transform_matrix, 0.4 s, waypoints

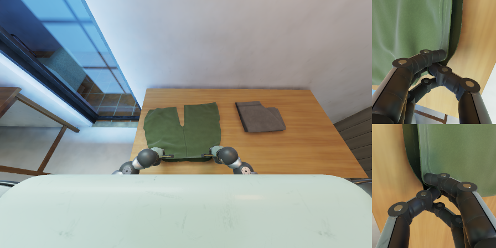R 332 -170 63, 31 3 -95, 95 11 31, 0, tips 0 0 142, 23 -5 142, 0 13 149, -23 -12 140. L 322 155 65, 31 -2 -95, -95 5 -31, 0, tips 0 1 143, 23 7 141, 0 -11 150, -23 9 140. Base. Head 0 60. Camera 119 0 798, 50 0 -87, 0 -100 0
right matrix: -0.112 0.945 0.306 0.332 0.994 0.110 0.025 -0.170 -0.010 0.307 -0.952 0.063; gripper: 0.000; thumb: 0.000 0.000 0.142; index: 0.023 -0.005 0.142; middle: 0.000 0.013 0.149; ring: -0.023 -0.012 0.140
left matrix: -0.053 -0.950 0.306 0.322 -0.999 0.049 -0.023 0.155 0.006 -0.307 -0.952 0.065; gripper: 0.000; thumb: 0.000 0.001 0.143; index: 0.023 0.007 0.141; middle: 0.000 -0.011 0.150; ring: -0.023 0.009 0.140
base: 0.000 0.000 0.000
head: 0.000 1.048

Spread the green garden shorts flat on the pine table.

right matrix: -0.114 0.971 0.212 0.300 0.993 0.113 0.014 -0.171 -0.010 0.212 -0.977 0.033; thumb: 0.000 0.018 0.130; index: 0.023 -0.008 0.140; middle: 0.000 -0.010 0.139; ring: -0.023 -0.013 0.140
left matrix: -0.059 -0.975 0.213 0.292 -0.998 0.056 -0.020 0.155 0.008 -0.214 -0.977 0.034; thumb: 0.000 -0.019 0.130; index: 0.023 0.011 0.139; middle: 0.000 0.013 0.138; ring: -0.023 0.010 0.139
head: 0.000 1.045
